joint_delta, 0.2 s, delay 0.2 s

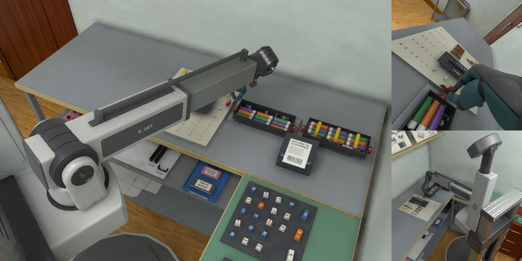R joints -5 82 273 31 -93 -113, 744 144 81, 6 -5 -100, -43 90 -7, 0, tips 21 39 122, 21 52 120, 6 36 87, -9 31 79, -18 32 70. Torso joints 692. Base. Camera -8 -618 1030, 40 55 -73, 80 -60 -2

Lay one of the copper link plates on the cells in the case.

R512498507489493490500t501507498i499494498m500500500r500500499l501500500 B500500500
